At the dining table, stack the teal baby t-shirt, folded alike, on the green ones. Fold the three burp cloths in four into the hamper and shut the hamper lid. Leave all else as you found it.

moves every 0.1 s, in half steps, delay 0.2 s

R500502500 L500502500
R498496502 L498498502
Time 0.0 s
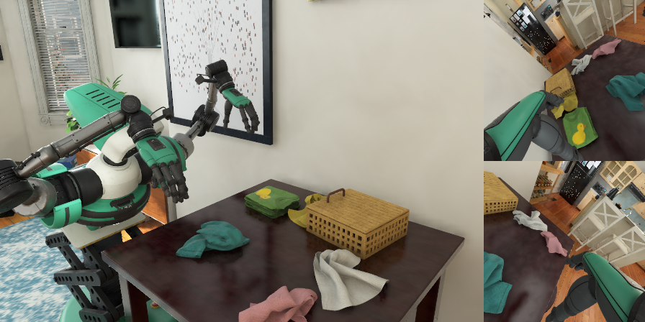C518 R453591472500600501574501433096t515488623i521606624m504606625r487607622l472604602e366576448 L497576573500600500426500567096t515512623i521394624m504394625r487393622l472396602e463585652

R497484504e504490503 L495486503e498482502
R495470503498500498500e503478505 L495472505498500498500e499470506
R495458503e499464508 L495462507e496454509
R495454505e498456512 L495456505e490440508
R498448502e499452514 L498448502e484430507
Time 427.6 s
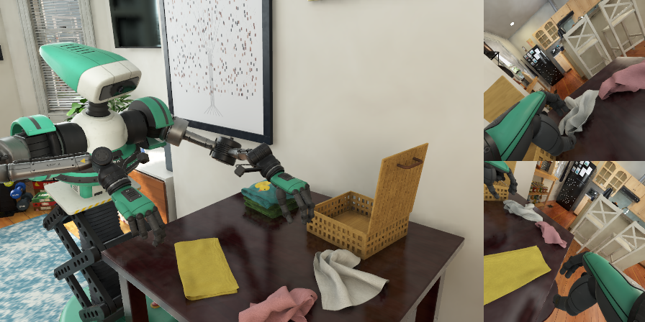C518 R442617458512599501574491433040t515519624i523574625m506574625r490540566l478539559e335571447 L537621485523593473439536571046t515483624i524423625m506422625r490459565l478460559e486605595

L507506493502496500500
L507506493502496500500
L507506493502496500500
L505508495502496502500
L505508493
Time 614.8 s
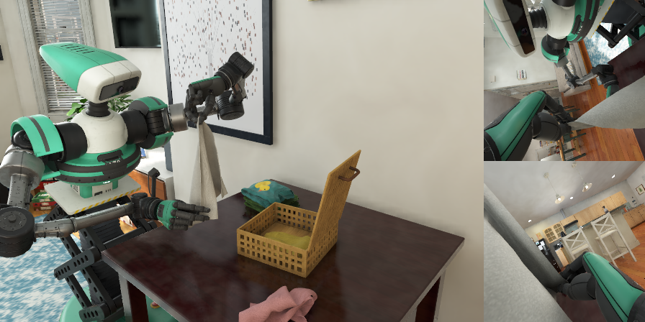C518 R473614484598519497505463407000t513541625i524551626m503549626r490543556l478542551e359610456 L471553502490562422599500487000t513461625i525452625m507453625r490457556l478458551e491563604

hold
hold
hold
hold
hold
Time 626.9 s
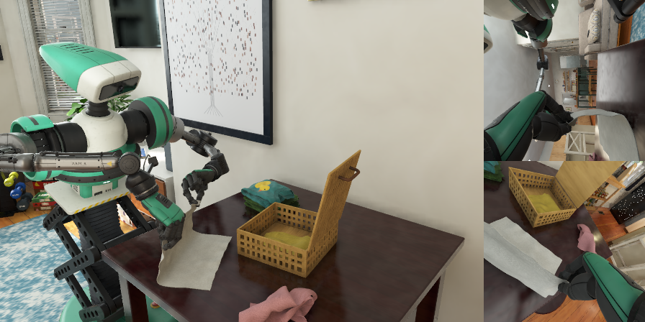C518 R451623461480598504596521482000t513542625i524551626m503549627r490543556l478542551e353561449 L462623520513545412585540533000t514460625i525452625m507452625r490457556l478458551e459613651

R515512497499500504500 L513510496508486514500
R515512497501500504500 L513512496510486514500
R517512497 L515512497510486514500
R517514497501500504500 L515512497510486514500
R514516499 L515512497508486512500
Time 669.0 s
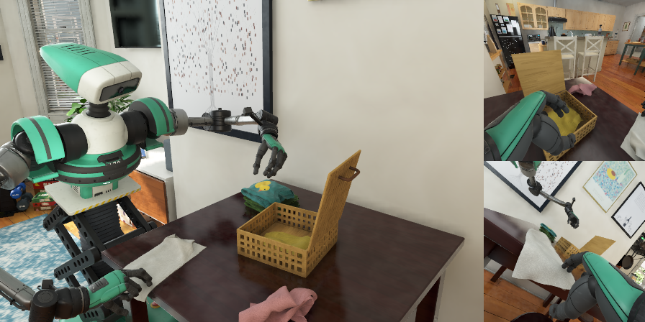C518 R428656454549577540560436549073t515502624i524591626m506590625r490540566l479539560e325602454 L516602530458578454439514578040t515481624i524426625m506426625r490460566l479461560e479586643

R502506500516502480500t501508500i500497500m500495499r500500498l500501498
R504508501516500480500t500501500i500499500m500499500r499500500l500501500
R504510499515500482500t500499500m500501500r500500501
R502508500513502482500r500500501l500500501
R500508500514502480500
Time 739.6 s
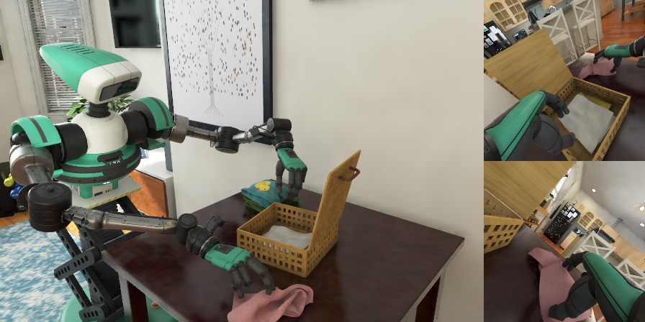C518 R503644440541587472572450451079t515500625i524594626m507594625r490540566l478539559e383596460 L532615519483597484452505587036t515479624i524428625m507428625r490460566l478461560e487600615

R473508526500494500500
R473508526500494500500t501493499
R473508526500494500500
R473508524502494500500
R471508523502490500500
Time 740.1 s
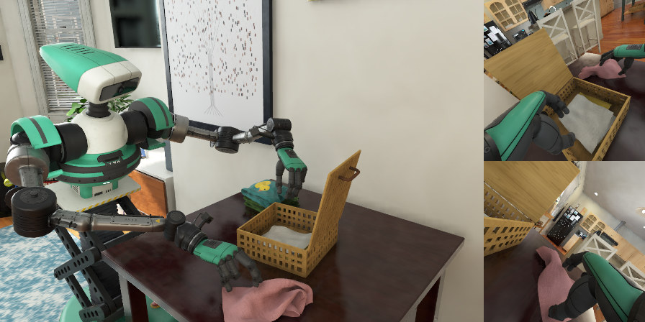C518 R496644447543586473574450455079t515500625i524594626m507594625r490540566l478539559e375597457 L532615519483597484452505587036t515479624i524428625m507428625r490460566l478461560e487600615

R471508523500486500500t501493498
R469508523500484500500
R469508523500484500500
R470506521500482500500t500494499
R468506521500482500500
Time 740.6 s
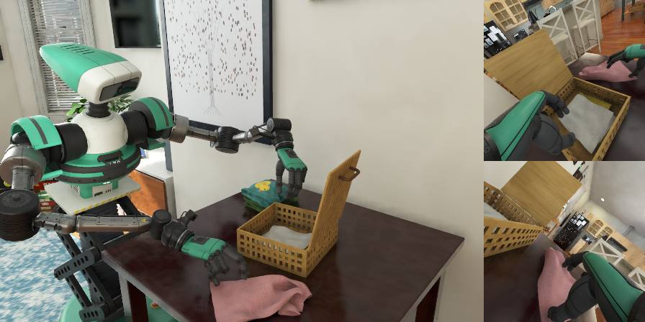C518 R488644453545587479578450463081t516498624i524594626m507594625r490540566l478539559e367597453 L532615519483597484452505587036t515479624i524428625m507428625r490460566l478461560e487600615

R468506521500482500500t499495500
R468508519500482500500t499496500
R469508517500482500500
R469508515502482502500t500497499
R471506513502482500500t501496499
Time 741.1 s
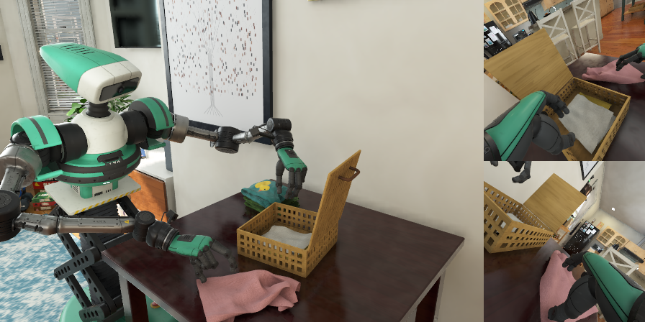C518 R480644459548586486583450477081t514498624i524594626m507594625r490540566l478539559e357596450 L532615519483597484452505587036t515479624i524428625m507428625r490460566l478461560e487600615

R471506513500482500500
R472506511500482500500
R474506508500482500500t501496499
R473506505500482500500
R471506501500482500500
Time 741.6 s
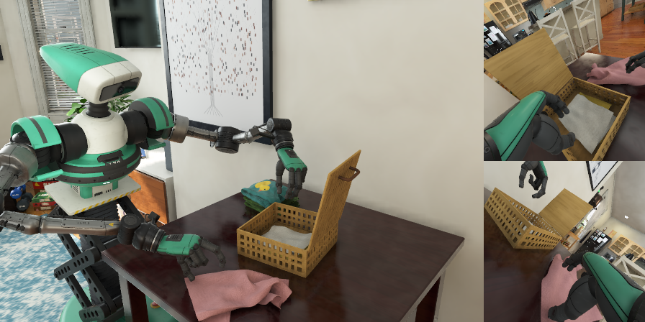C518 R473644462550587494586450491080t515499624i524594626m507594625r490540566l478539559e349593448 L532615519483597484452505587036t515479624i524428625m507428625r490460566l478461560e487600615

R470504499502482500500
R469504494502482500500t500496500
R467506492500482500500t500497500
R465506490500482500500t500498500
R464506485500482500500t500498500
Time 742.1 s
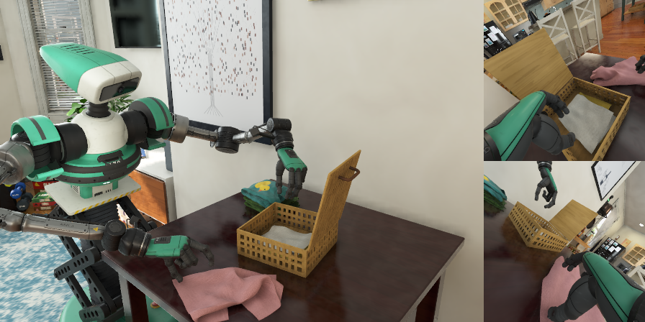C518 R465644463550587503587450505081t516498624i524594626m507594625r490540566l478539559e342587447 L532615519483597484452505587036t515479624i524428625m507428625r490460566l478461560e487600615

R466504484500482500500
R469504482500484500500t499498500
R471506483502486500500t499497499
R476506486502488500500
R484504489500490500500t499497499
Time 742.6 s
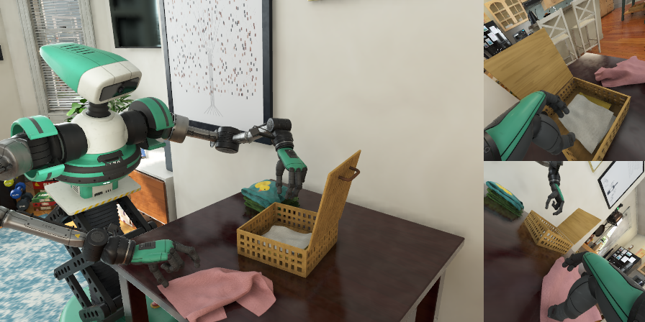C518 R456644459549587510585450519079t516500625i524594626m507594625r490540566l478539559e338579447 L532615519483597484452505587036t515479624i524428625m507428625r490460566l478461560e487600615

R491504494
hold
hold
hold
R498496500
R496488499
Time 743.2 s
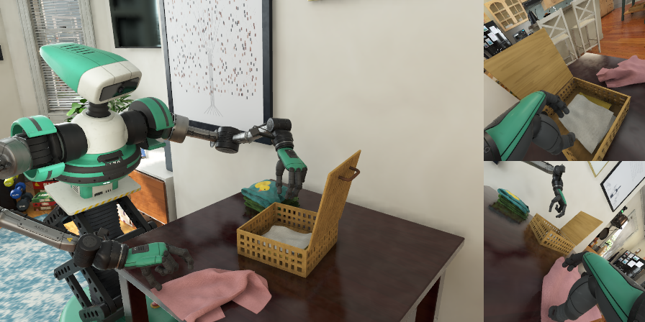C518 R453644458548587513584450523079t515500624i524594626m507594625r490540566l478539559e337576447 L532615519483597484452505587036t515479624i524428625m507428625r490460566l478461560e487600615

R494486499t500500501
R490488500
R480494496
R471502493
R463506491
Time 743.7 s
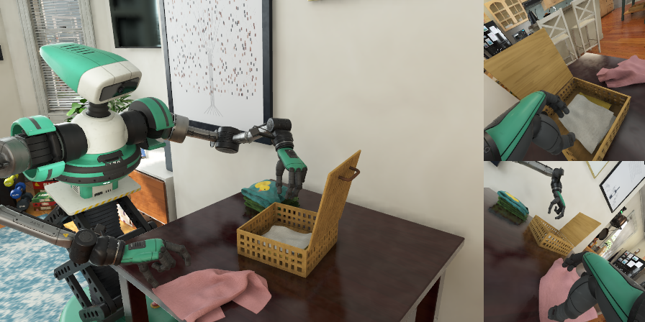C518 R452641457548587513584450523081t515498624i524594626m507594625r490540566l478539559e335574447 L532615519483597484452505587036t515479624i524428625m507428625r490460566l478461560e487600615

R463508491
R471510493
R478510496
R486516498
R492522499
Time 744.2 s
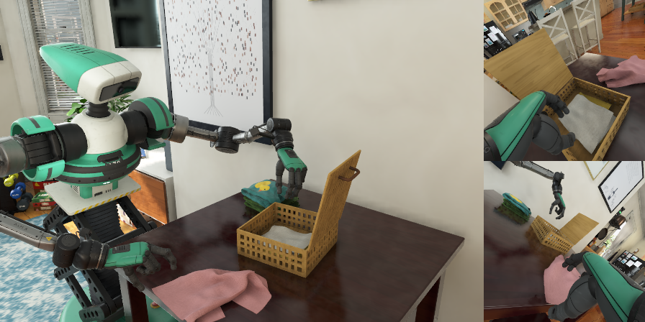C518 R442642455548587513583450523080t515499625i524594626m507594625r490540566l478539559e327574449 L532615519483597484452505587036t515479624i524428625m507428625r490460566l478461560e487600615

R494528499
R496534499
R496536499
R498534500
R500530500
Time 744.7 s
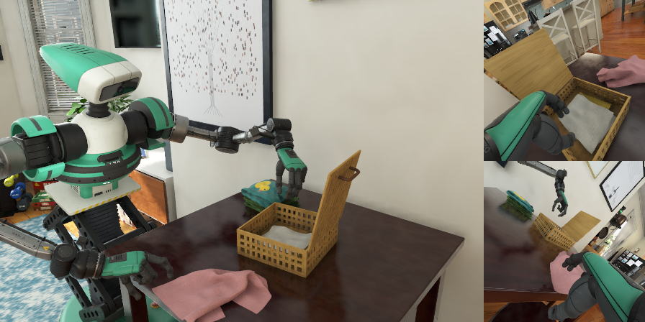C518 R440647455548587513583450523080t515499625i524594626m507594625r490540566l478539559e326577449 L532615519483597484452505587036t515479624i524428625m507428625r490460566l478461560e487600615

R500526500
hold
hold
R500502500
hold
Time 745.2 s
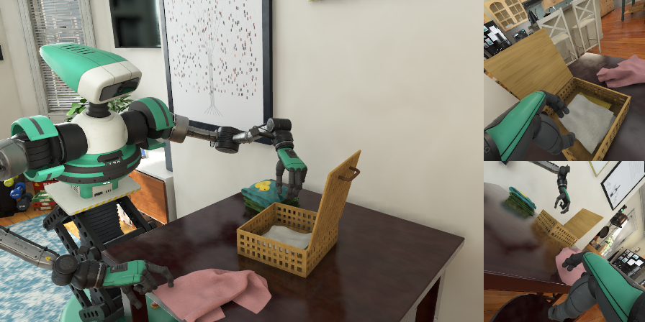C518 R440654454548587514583450523080t515499625i524594626m507594625r490540566l478539559e327581449 L532615519483597484452505587036t515479624i524428625m507428625r490460566l478461560e487600615

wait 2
R500504502
R500508502
R500510500
R500510500
R500510500
R500510500
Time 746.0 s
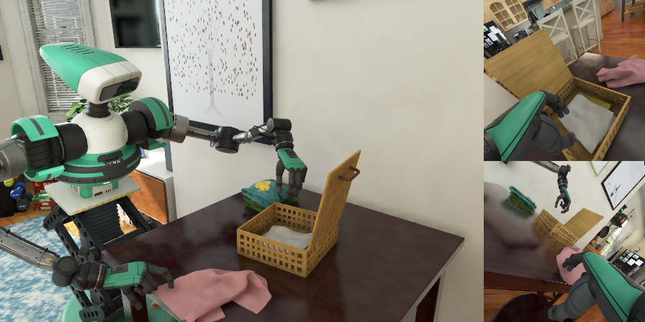C518 R440655455548587514583450523080t515499625i524594626m507594625r490540566l478539559e327582449 L532615519483597484452505587036t515479624i524428625m507428625r490460566l478461560e487600615

R500512500
R500502500
hold
Ri500498500
R500502500i500499500
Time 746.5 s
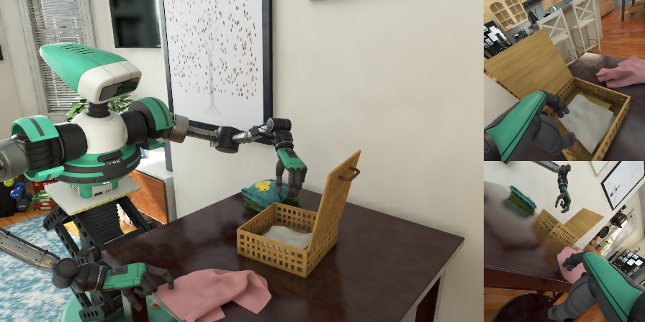C518 R440656454548586514583450523081t515499625i524595625m507595625r490540566l478539559e327583449 L532615519483597484452505587036t515479624i524428625m507428625r490460566l478461560e487600615

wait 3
R500504500
hold
R500506500
R498506500
R494504497
R491504496
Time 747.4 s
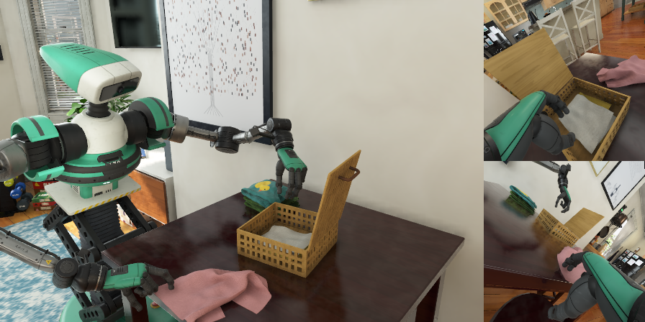C518 R440656454548587514583450523081t515499625i524595625m507595625r490540566l478539559e328582449 L532615519483597484452505587036t515479624i524428625m507428625r490460566l478461560e487600615

R487504494
R483506493i499498501
R483506493
R483504491i499497501
R481504491i500496500
